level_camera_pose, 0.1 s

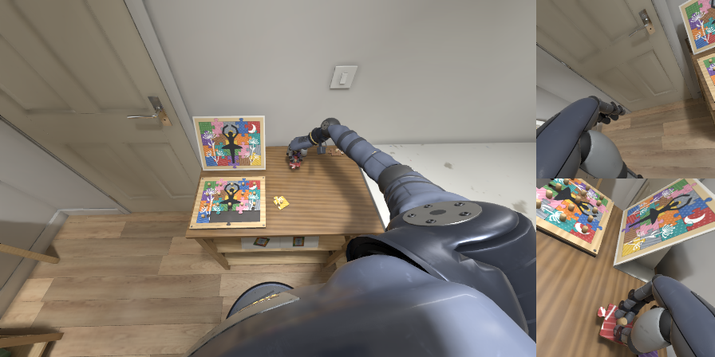R 127 640 570, 0 100 0, -97 0 25, 7, tips 15 35 124, 24 56 126, 7 57 125, -10 40 64, -21 39 58. L -451 313 42, 0 100 0, 44 0 -90, 96, tips 15 12 123, 21 -106 124, 4 -106 125, -13 -107 122, -28 -104 102. Base. Head -26 54. Camera 698, 0 81 59, 100 0 0
R532660392500600500403500525007t500500500i500500500m500500500r500500500l500500500 L387578261500600500544500410096t500500500i500500500m500500500r500500500l500500500 B500500500 E500500

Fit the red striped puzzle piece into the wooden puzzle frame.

R526659388500600500406500534003t500502499m499499500 L387578260
